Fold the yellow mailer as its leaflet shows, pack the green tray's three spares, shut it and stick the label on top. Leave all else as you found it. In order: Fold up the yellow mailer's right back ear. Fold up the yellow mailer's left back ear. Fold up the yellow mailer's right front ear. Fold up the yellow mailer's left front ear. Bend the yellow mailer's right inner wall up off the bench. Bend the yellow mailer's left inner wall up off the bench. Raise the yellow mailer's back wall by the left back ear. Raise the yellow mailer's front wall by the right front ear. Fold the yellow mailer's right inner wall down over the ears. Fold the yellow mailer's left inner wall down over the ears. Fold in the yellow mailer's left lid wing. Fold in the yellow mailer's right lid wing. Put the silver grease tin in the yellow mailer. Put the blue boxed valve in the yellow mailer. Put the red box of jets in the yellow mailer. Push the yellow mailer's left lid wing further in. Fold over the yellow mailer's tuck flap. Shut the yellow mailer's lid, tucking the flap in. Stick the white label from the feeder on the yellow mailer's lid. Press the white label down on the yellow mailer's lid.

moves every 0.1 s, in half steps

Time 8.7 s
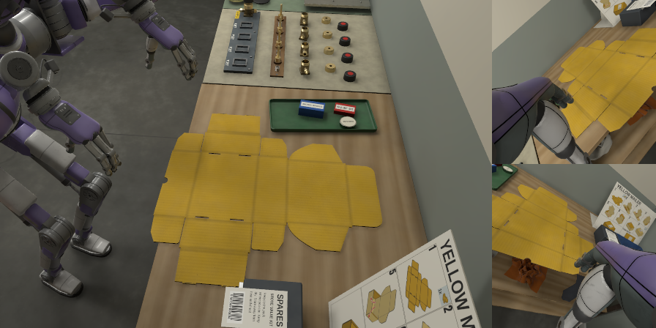C545 R419666420500600500593500463096t515488623i521606624m504606625r487607622e354641371 L452658491500600500407500537096t515512623i521394624m504394625r487393622e435635571

hold
R500494500 L500494500
R500482500e505500502 L498482501e506508489
R498466501e507492506 L498466501e508506484
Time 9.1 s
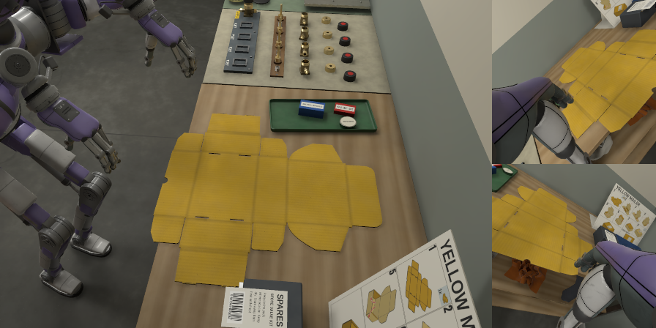C545 R419663420500600500593500463096t515488623i521606624m504606625r487607622e354641371 L452655491500600500407500537096t515512623i521394624m504394625r487393622e435635570

R500454500e505478507 L500454500499500498500e507494480
R500446500499500498500e506470509 L500446500e505484481
R500446500e505466507 L500446500e505480481
R500456500e504470505 L500456500e502482484
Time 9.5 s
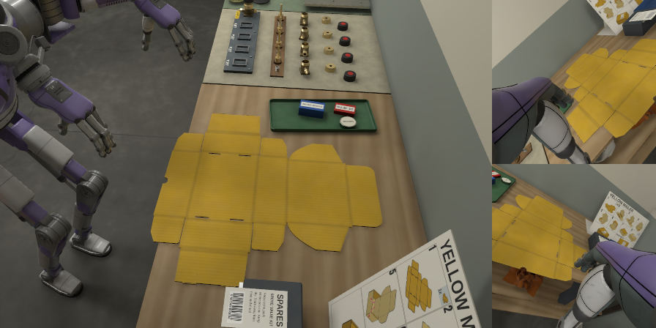C545 R419652420501600500593499463096t515488623i521606624m504606625r487607622e355635372 L452643491501600499407501537096t515512623i521394624m504394625r487393622e437632566

R500468500e501476504 L500470500e499482492
R500464500e501470504 L502464499e498480490
R500460500e500466504 L502460499e501478487
R500466500e500472504 L500466500e501482487
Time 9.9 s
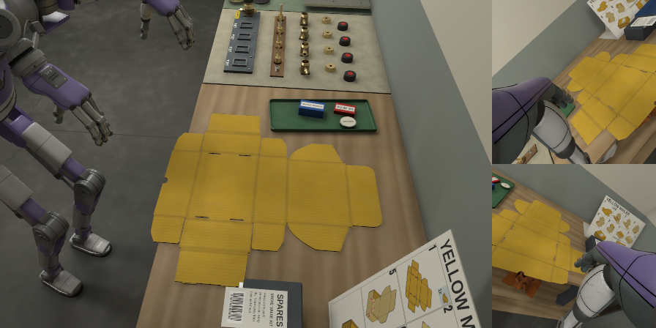C545 R419644420501600500593499463096t515488623i521606624m504606625r487607622e356628373 L452636491501600500407501537096t515512623i521394624m504394625r487393622e437628564

R500470500501500502500e500474504 L500470500e499486487
R502480499e497478503 L500480500501500502500e498492490
R502492499e499490503 L502492499e499502487
hold
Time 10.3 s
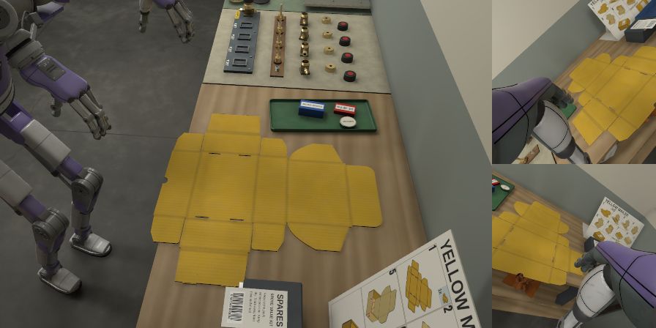C545 R419641420500600500593500463096t515488623i521606624m504606625r487607622e355624374 L452633491500600500407500537096t515512623i521394624m504394625r487393622e436627562

hold
hold
hold
hold
B504497503
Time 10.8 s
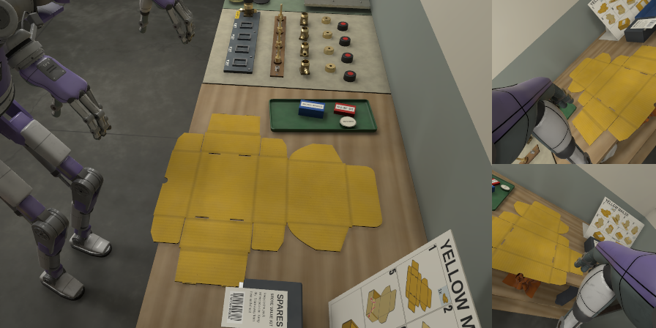C545 R419641420500600500593500463096t515488623i521606624m504606625r487607622e355625374 L453632491500600500407500537096t515512623i521394624m504394625r487393622e437627561

B510491509
B518485515
B525479520
B530475525
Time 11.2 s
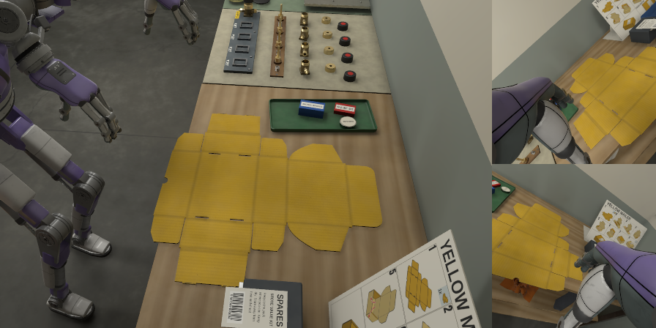C545 R426641416500600500594500466096t515488623i521606624m504606625r487607622e365625367 L457632488500600500406500534096t515512623i521394624m504394625r487393622e438627558

B534471529
B538469532
B541466534
B542465535
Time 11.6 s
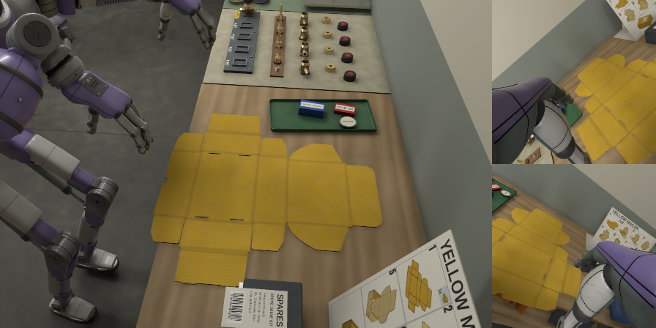C545 R443641408500600500597500475096t515488623i521606624m504606625r487607622e387624353 L467632482500600500403500525096t515512623i521394624m504394625r487393622e442627550

B543465535
B540468533
B538469532
B533472528
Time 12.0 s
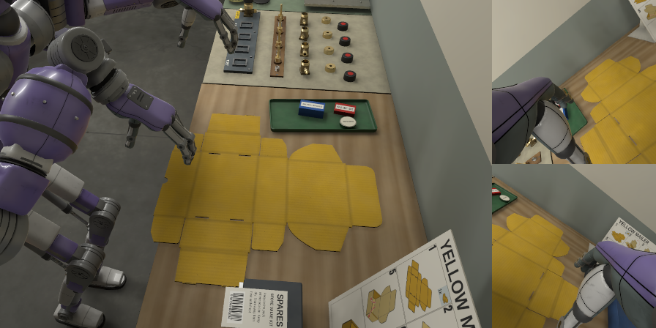C545 R464641400500600500599500485096t515488623i521606624m504606625r487607622e413624340 L480632476500600500401500515096t515512623i521394624m504394625r487393622e448627541

L498500500 B529476524
B523481520
B517486514
B510491508
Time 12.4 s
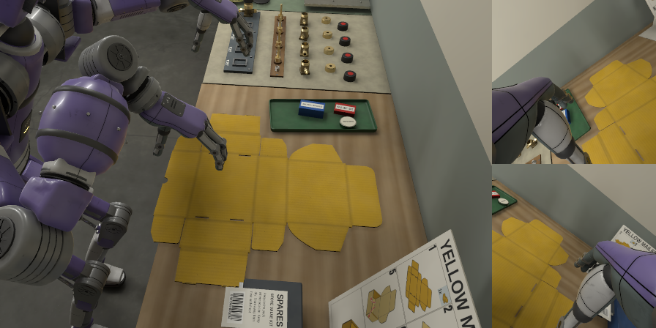C545 R476641397500600500600500491096t515488623i521606624m504606625r487607622e429625334 L488633474500600500400500509096t515512623i521394624m504394625r487393622e452627537

hold
hold
hold
hold
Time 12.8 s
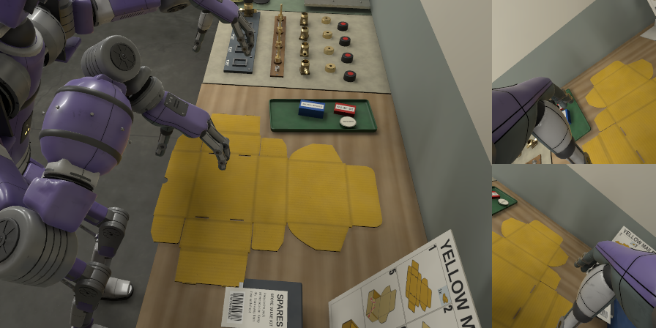C545 R477641397500600500600500492096t515488623i521606624m504606625r487607622e430625333 L488632474500600500400500508096t515512623i521394624m504394625r487393622e452627536

hold
hold
hold
hold
E505512
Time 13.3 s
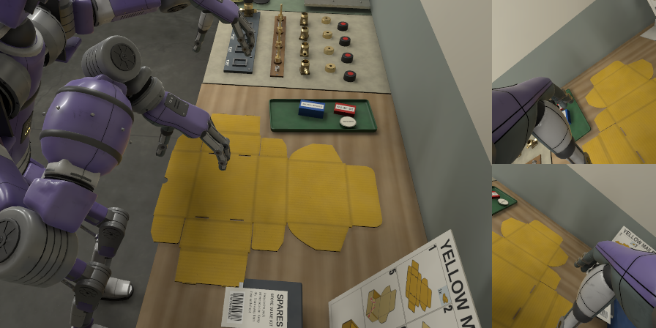C545 R477641396500600500600500492096t515488623i521606624m504606625r487607622e430625333 L488632474500600500400500508096t515512623i521394624m504394625r487393622e452627536

E515536
E525560
E529569
E523555
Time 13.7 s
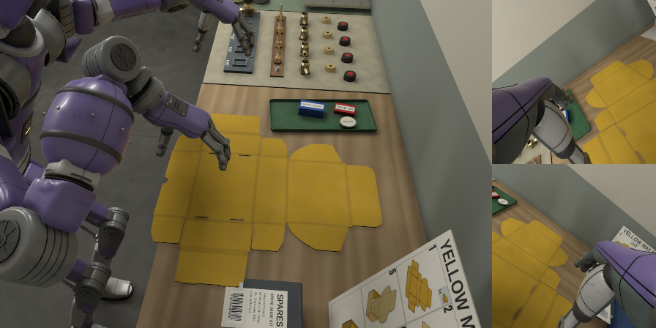C545 R477641396500600500600500492096t515488623i521606624m504606625r487607622e430625333 L488632473500600500400500508096t515512623i521394624m504394625r487393622e452627536

hold
hold
hold
hold
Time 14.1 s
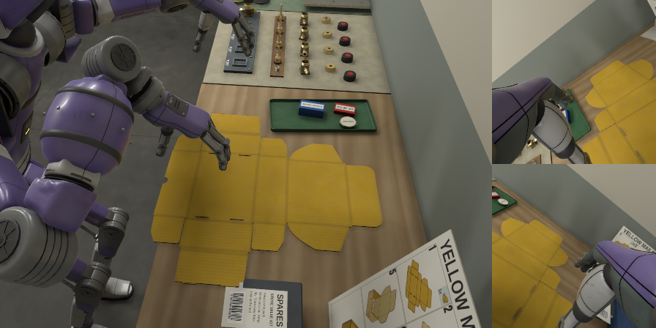C545 R477641396500600500600500492096t515488623i521606624m504606625r487607622e430625333 L488632473500600500400500508096t515512623i521394624m504394625r487393622e452627536

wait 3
Lt509495502i500496498m500499500
Lt540471500i502488494m500489498r500496499
Lt559440485i504472483m500473493r498485494
Lt549415465i505464474m500465486r497476489
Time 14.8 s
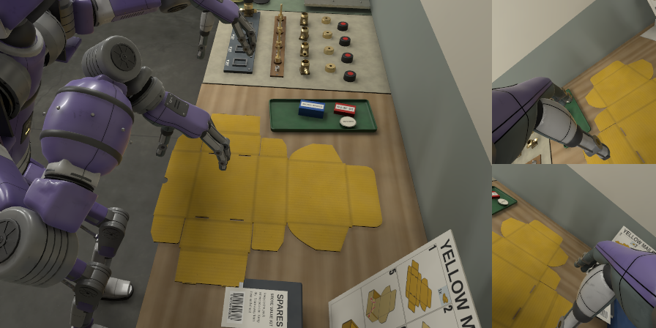C545 R477641396500600500600500492096t515488623i521606624m504606625r487607622e430625333 L488632473500600500400500508089t552488624i522385620m504382624r487388620e452627536

Lt508411452i504470476m500469483r496473484
Lt484437463i502486486r497482487
Lt479467479i501496495m500490491r498489491
Lt488488492i501498497m501493493r499492492
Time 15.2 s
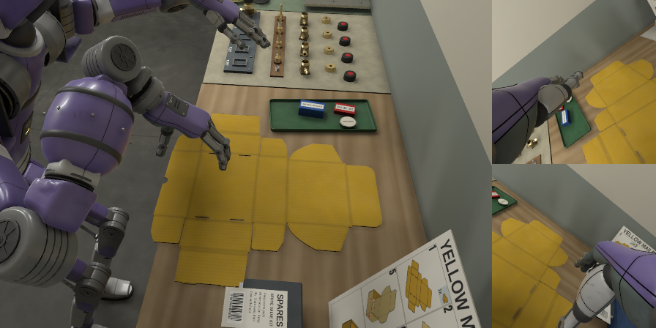C545 R477641396500600500600500492096t515488623i521606624m504606625r487607622e430625333 L488632473500600500400500508030t562400576i526358598m504351607r483361604e452627536

Lt494496499i501499498r499494493
hold
R500504500504502502500
R498506502510502506500 Lt499500500
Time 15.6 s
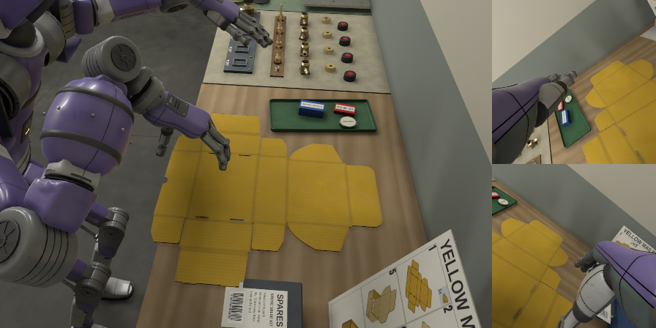C545 R477641397500600501600501491096t515488623i521606624m504606625r487607622e430625333 L488632473500600500400500508030t556396575i527357597m505347602r482356597e452627536

R498510504514504511500
R498512504519506513500e486504489
R496516506525508515500e482502489
R496516508531512519500e481506487
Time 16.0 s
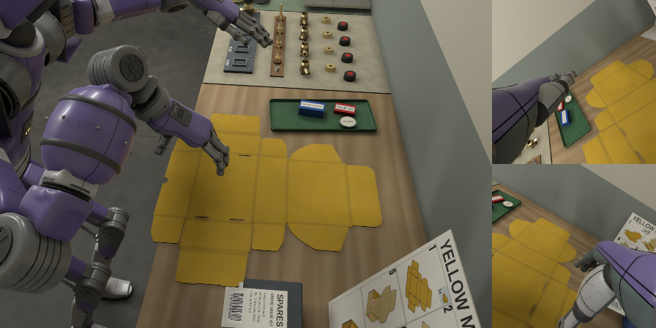C545 R476644398491598515599511488096t515488623i521606624m504606625r487607622e427626331 L488632473500600500400500508030t555396575i527357596m505346602r482356597e452627536

R496514510537516524500e479512485
R496510510543518526500e475512485
R496504510549522530500e471514483
R500496508555528533500e467512480
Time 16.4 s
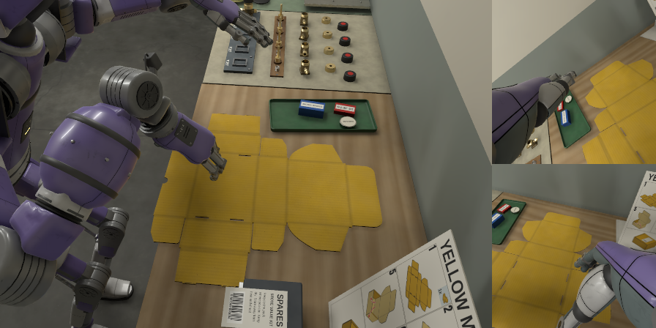C545 R474645402476585547592536482096t515488623i521606624m504606625r487607622e422629328 L488632473500600500400500508030t555396575i527357596m505346602r482356597e452627536

R506488504560534535500e461512478
R514474497566540537500e457512478
R523464487568544539500e457508480
R533454474574550541500e453506480
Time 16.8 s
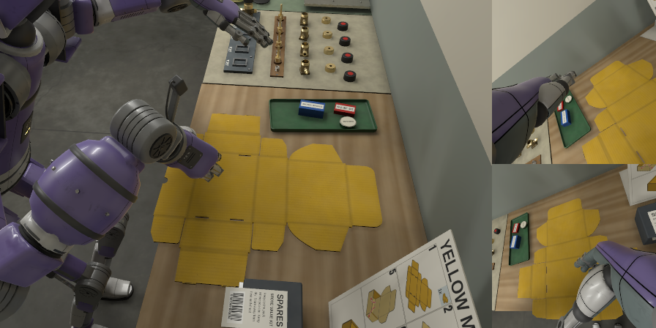C545 R477639403478545587572568484096t515488623i521606624m504606625r487607622e414631324 L488632473500600500400500508030t555396575i527357596m505346602r482356597e452627536

R546442452580556544500e449504480
R559434429582562544500e451500482
R571428401588568546500e445496481
R578426381594570544500e447494484
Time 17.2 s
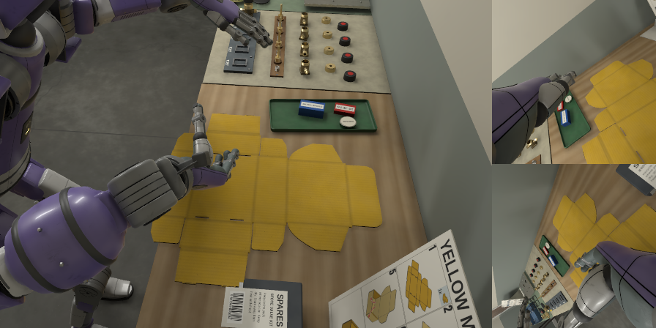C545 R491623389517484597542590508096t515488623i521606624m504606625r487607622e403631320 L488632473500600500400500508030t555396575i527357596m505346602r482356597e452627536

R582426378600568541500
R576438405599558535500
R573452447595546528500
R562472497587532524500
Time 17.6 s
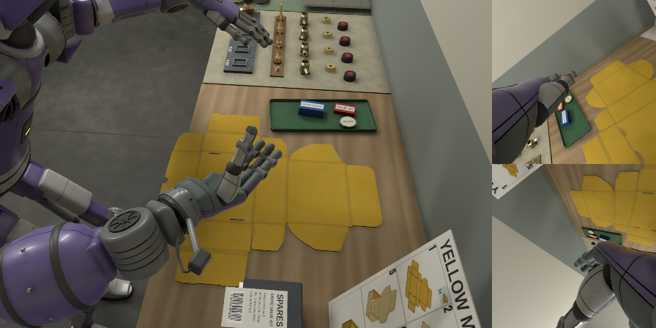C545 R510607366562439549532577556096t515488623i521606624m504606625r487607622e399633319 L488632473500600500400500508030t555396575i527357596m505346602r482356597e452627536

R555486525585524524500
R547504532583520526500
R539522532583520532500
R533538530582520538500
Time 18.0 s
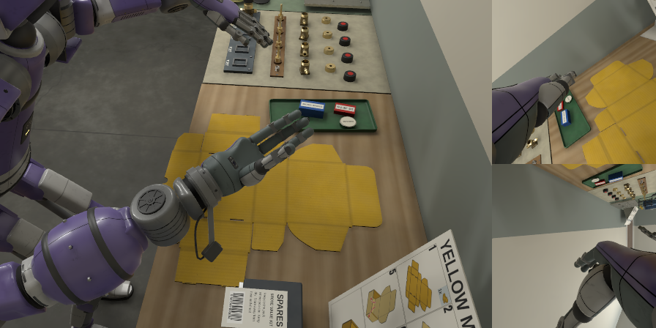C545 R521608369579439497532537587096t515488623i521606624m504606625r487607622e407642323 L488632473500600500400500508030t555396575i527357596m505346602r482356597e452627536

R525556529580518544500
R521574533576518550500
R516586537570518553500e538538536
R514596543561516561500e544530538
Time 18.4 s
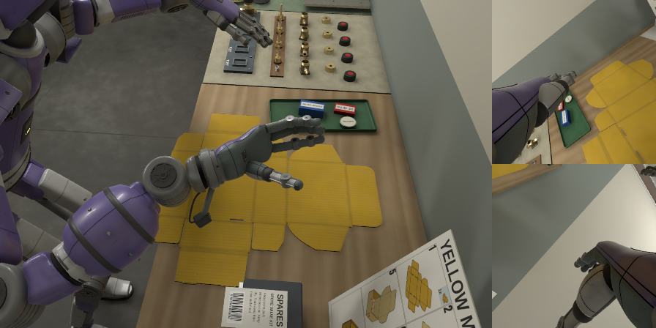C545 R526624375591484461539497592096t515488623i521606624m504606625r487607622e415651330 L488632473500600500400500508030t555396575i527357596m505346602r482356597e452627536

R510600554547514568500
R503602568533508576500
R491592574517502575500
R479582567503496574500e563460533
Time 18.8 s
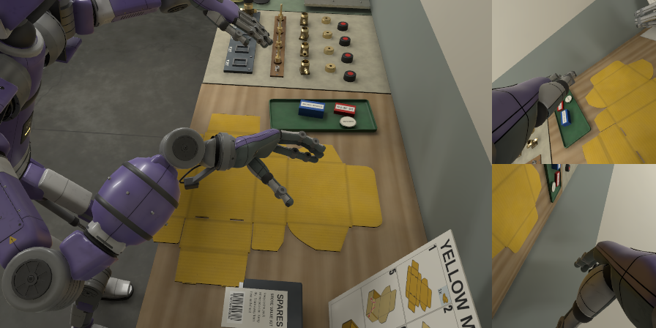C545 R526648388581541457548498588096t515488623i521606624m504606625r487607622e427651338 L488632473500600500400500508030t555396575i527357596m505346602r482356597e452627536

R476566543491494570500e555444525
R479550511483494563500e545434516
R487532479480496553500e532432507
R492516460482498545500e522430503
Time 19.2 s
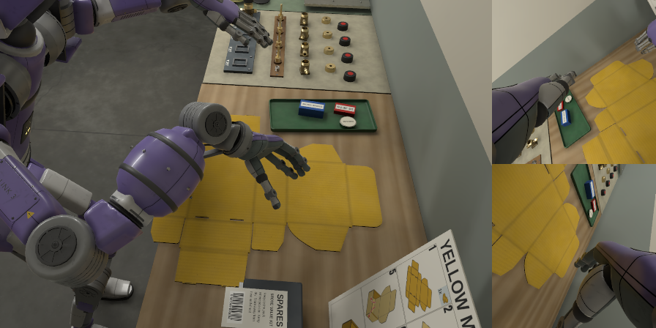C545 R521660392556568453539528588096t515488623i521606624m504606625r487607622e437638342 L488632474500600500400500508030t555396575i527357596m505346602r482356597e452627536

R490504450486500541500e514434501
R485496443488504539500e508434498
R477492439490508540500e504436498
R471488439492512540500e502442500
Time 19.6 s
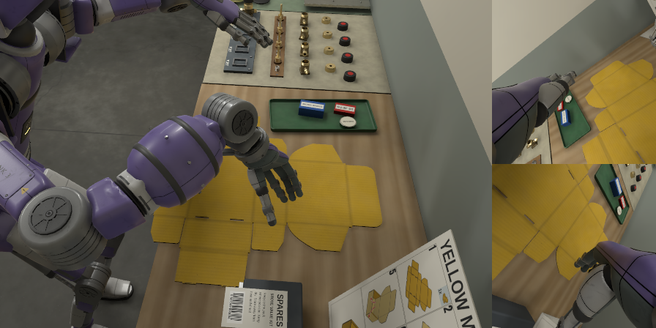C545 R518661381537576446531545584096t515488623i521606624m504606625r487607622e439624342 L488632473500600500400500508030t555396575i527357596m505346602r482356597e452627536

R465484442494514538500e502450502
R460478448496514536500e500454502
R460474452496514534500e498458502
R462474458499514530500e498464502
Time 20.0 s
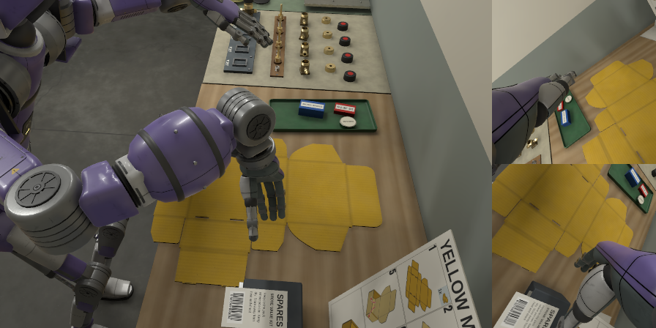C545 R507656367506580440524557579096t515488623i521606624m504606625r487607622e439614342 L488632473500600500400500508030t555396575i527357596m505346602r482356597e452627536

R468474466501512524500e496470502 Le498498504
R473474473501510520500e496474502
R477482479501508516500e498480502
R483484485501506512500e498482502
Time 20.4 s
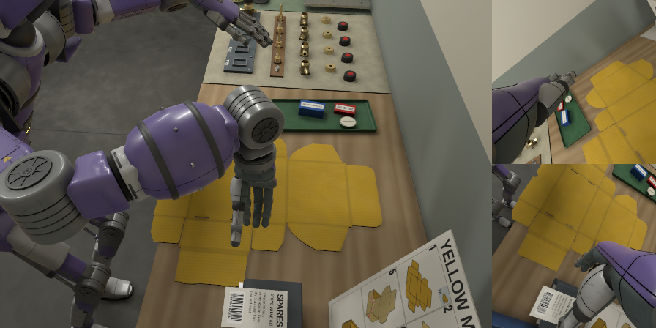C545 R501651361489580441520560578096t515488623i521606624m504606625r487607622e438608342 L488632473500600500400500508030t555396575i527357596m505346602r482356597e452627537

R488490489500504508500
R496492496
hold
R500500500500502500500
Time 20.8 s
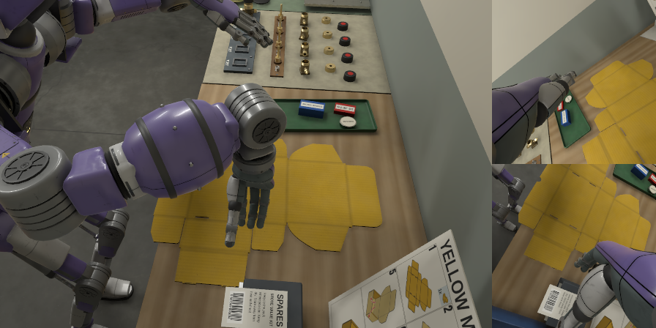C545 R499649360485580442520560577096t515488623i521606624m504606625r487607622e438607342 L488632473500600500400500508030t555396575i527357596m505346602r482356597e452627536

hold
hold
Rt503502501i500502499
Rt530521502i501510496m500507499r500502499
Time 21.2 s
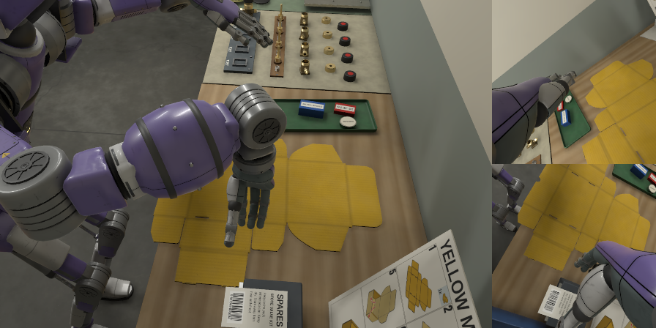C545 R499649360485580442520560577096t517489623i521606624m504606625r487607622e438607342 L488632473500600500400500508030t555396575i527357596m505346602r482356597e452627536

Rt556551491i503526485m500518496r499512496
Rt557579471i505534477m500532489r497520491
Rt523590454i505529477m500537480r495533479
Rt491571459m500525485r496525482
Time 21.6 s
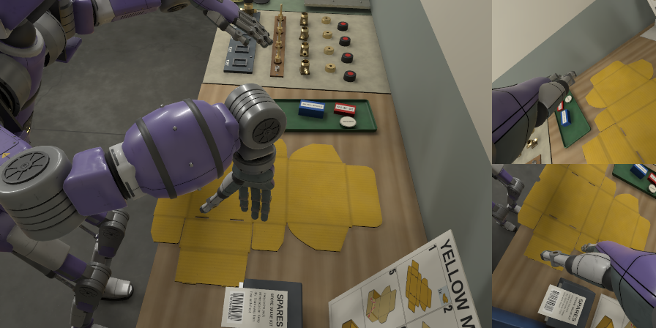C545 R499649360485580442520560577061t580561600i525637605m504637615r485627613e438607342 L488632473500600500400500508030t555396575i527357596m505346602r482356597e452627536

Ri501506493m500512491
Rt484516491i500503497m501506494r499506493
Rt490506498i500501499
R500502500i500503497 L500506500502506500500
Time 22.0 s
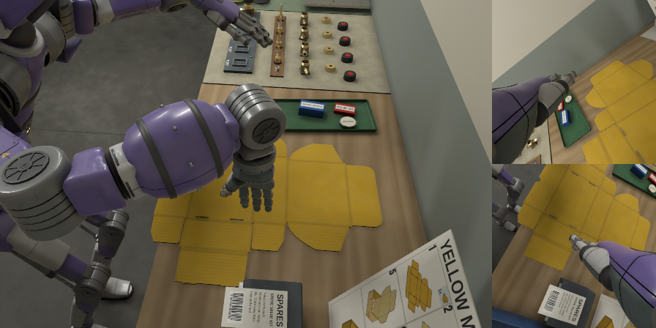C545 R499650360485580442520560577030t558602575i526642599m505652603r482644598e438607342 L488632473500600500400500509030t555396575i527357596m505346602r482356597e452627536

R502508500i500501499 L502522502504516504500e487500515
R502516502i500501498m500501499 L504536502506528506500e477494529
R504520502t499501499 L506542502508534506500e475490531
R504524502 L506542502508536506500e481504521
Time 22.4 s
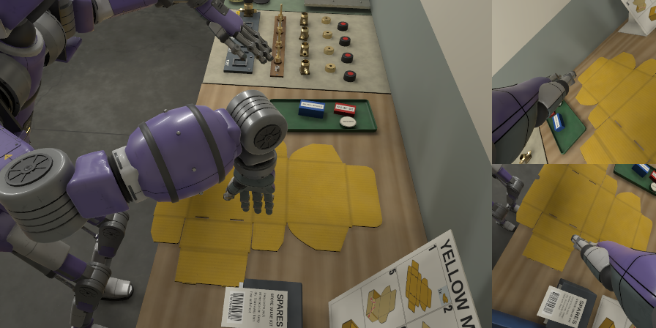C545 R499653360485580442520560577029t556604575i526641600m505654602r482644597e438608342 L489640474496600506405495529030t555396575i527357596m505346602r482356597e448626541

R506530502i500501499 L508542502508536508500e487514513
R506536502i500501499 L512544501508536508500
R506540502 L516544501508536506500
R506540502i500501498 L518544499508536506500
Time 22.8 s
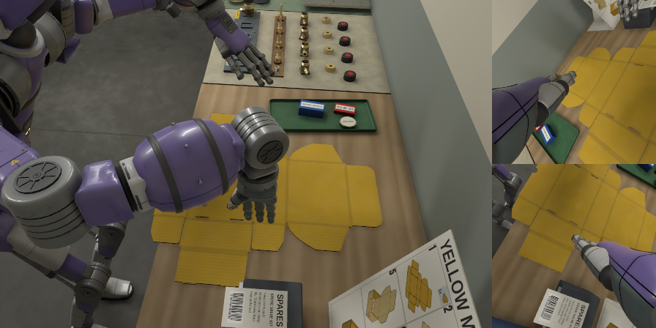C545 R501661361485580442520560577029t555604574i526642599m505654602r482644597e439611342 L492649475493599513416487553030t555396575i527357596m505346602r482356597e446630543

R508540504 L518542497510536506500
R508540504 L520542495510536506500
R506542502i500501499 L522542495510538508500
R506540502i500501499 L524542493508536508500
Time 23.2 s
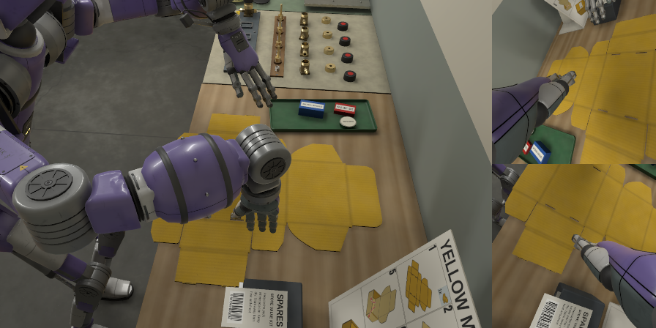C545 R502670361485580442520560577028t555604574i526640601m505654602r482644597e440615343 L496658474492597522435478573030t555396575i527357596m505346602r482356597e448633540

R508540502 L527542489508536506500
R508538502i501501498e506510506 L527542489508536506500
R506540502i501502497 L529542487510538506500
R504538500 L531542485510536506500
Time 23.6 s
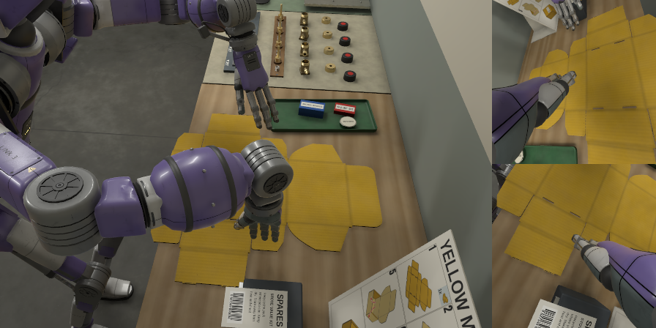C545 R504678362485580442520560577029t555604574i527642598m505654602r482644597e441618344 L502668472494595530459470586030t555396575i527357596m505346602r482356597e452636534

R502538496 L533542481508536506500
R500534494i500501499 L533542479508538506500
R500532494 L533542477510538506500
R500526492 L533544475510536506500
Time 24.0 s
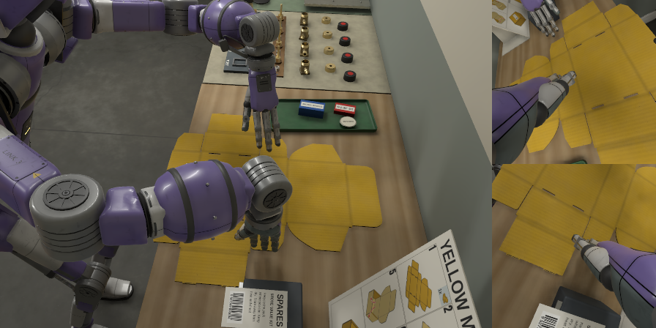C545 R504685361485580442520560577030t555604574i527644597m505654602r482644597e441622345 L509676468497593537482463591030t555396575i527357596m505346602r482356597e458638523

R500522494 L535544474508536506500
R498518496 L531552473508532504500
R500514496 L523566479506524502500
R500512498 L513570489504514502500
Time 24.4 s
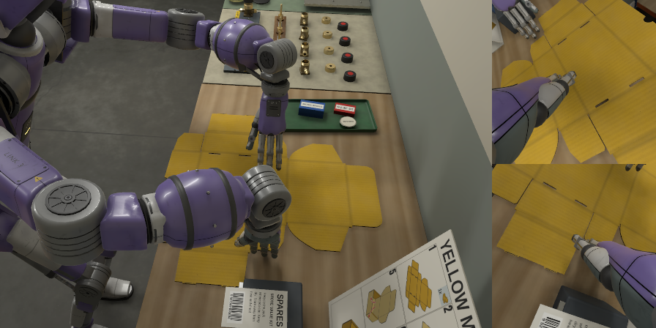C545 R504689359485580442520560577030t555604574i527644597m505654602r482644597e441624344 L515689463502591542506458590030t555396575i527357596m505346602r482356597e462640510

R500508500 L506554496
R500506502 L500536500
R500508500 L500526500
R500508500 L500524500m499501501
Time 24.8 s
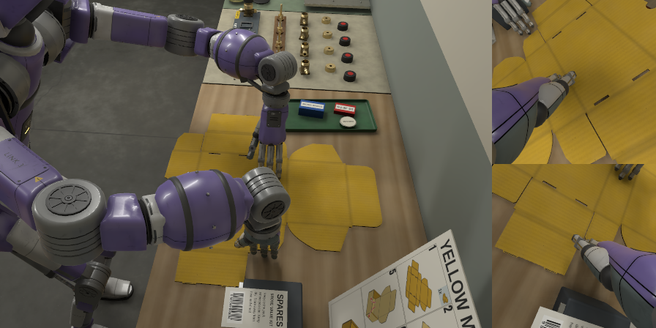C545 R504690360485580442521560577029t555604574i527644597m504653602r482644597e441625345 L516695463503591541507459591030t555396575i527357596m505346601r482356597e462644508

hold
L498518500
Lm498502502
Lm498502503
